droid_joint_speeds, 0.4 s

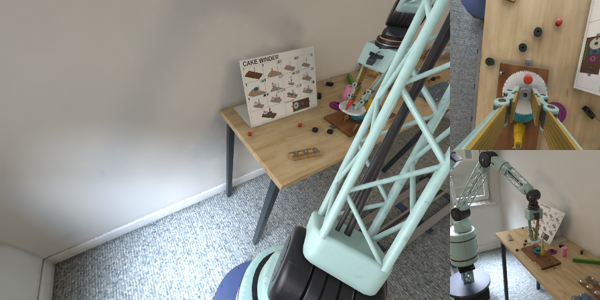R joints 59 35 92 0 52 -148, 450 -696 122, 0 0 -100, 100 -2 0, 27. Torso joints 29. Base. Camera 51 174 608, 61 -31 -73, -46 -89 0

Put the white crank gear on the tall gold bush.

[0.00, 0.02, 0.01, 0.00, -0.03, 0.00, 0.91, 0.000, 0.000, 0.000, 0.000]
